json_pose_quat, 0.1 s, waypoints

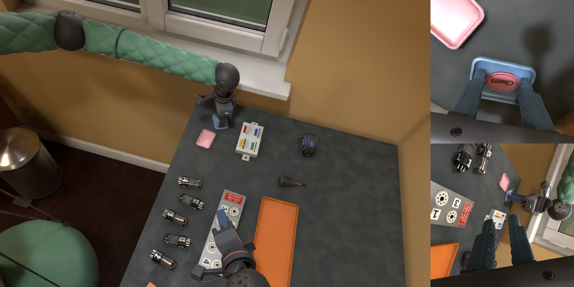R 627 -487 181, 40 78 -47, -12 56 82, 16. L 898 -155 16, 0 0 -100, 46 89 0, 39. Camera 414 -652 906, 38 40 -83, 79 -61 6
{"right": {"position": [0.627, -0.487, 0.181], "rotation": [0.209, 0.043, 0.858, 0.468], "gripper": 0.016}, "left": {"position": [0.898, -0.155, 0.016], "rotation": [0.000, 0.238, 0.971, 0.000], "gripper": 0.039}}

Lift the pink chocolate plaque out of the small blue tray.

{"right": {"position": [0.627, -0.488, 0.181], "rotation": [0.206, 0.042, 0.861, 0.464]}, "left": {"position": [0.898, -0.155, 0.015], "rotation": [0.001, 0.235, 0.972, -0.001], "gripper": 0.037}}
